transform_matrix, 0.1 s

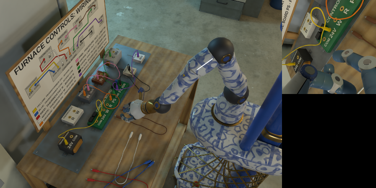R 524 246 984, 77 0 -64, -64 -1 -77, 23, tips 0 28 103, 14 7 146, -13 8 146. Base. Camera 130 925 2071, 26 -58 -77, -91 -41 1
matrix: 0.004 -0.643 0.766 0.524 -1.000 -0.007 0.000 0.246 0.005 -0.765 -0.643 0.984; gripper: 0.023; thumb: 0.000 0.028 0.103; index: 0.014 0.007 0.146; middle: -0.013 0.008 0.146
base: 0.000 0.000 0.000

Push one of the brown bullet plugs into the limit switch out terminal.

matrix: 0.004 -0.643 0.766 0.524 -1.000 -0.005 0.002 0.246 0.002 -0.766 -0.643 0.984; gripper: 0.024
base: 0.001 -0.049 0.001
